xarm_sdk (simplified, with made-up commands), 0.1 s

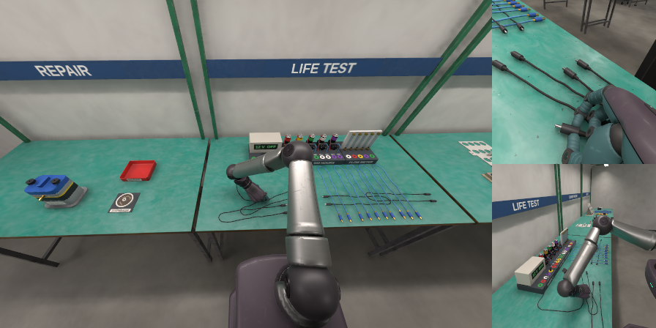R 499 38 -5, 27 -40 -87, -83 -56 0, 0, tips 18 37 105, 20 59 107, 7 44 65, -10 41 59, -21 40 53. Base. Camera 21 152 785, 67 -2 -74, -3 -100 0
arm.set_servo_cartesian([499.1, 37.6, -4.9, 179.9, -29.1, -56.2])
arm.set_gripper_position(0)
arm.move_thumb(18.0, 36.9, 104.7)
arm.move_index(20.1, 59.1, 107.1)
arm.move_middle(6.6, 43.7, 65.4)
arm.move_ring(-10.0, 40.7, 59.4)
arm.move_little(-21.3, 39.6, 53.3)
base.move(0.0, 0.0, 0.0)

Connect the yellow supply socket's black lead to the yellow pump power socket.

arm.set_servo_cartesian([499.9, 37.1, -5.6, 180.0, -29.1, -56.5])
arm.move_thumb(19.2, 47.6, 99.6)
arm.move_index(20.5, 46.1, 100.1)
arm.move_middle(6.6, 43.7, 63.8)
arm.move_ring(-10.1, 41.6, 57.4)
arm.move_little(-21.1, 40.4, 52.1)
base.move(0.0, -0.1, 0.0)
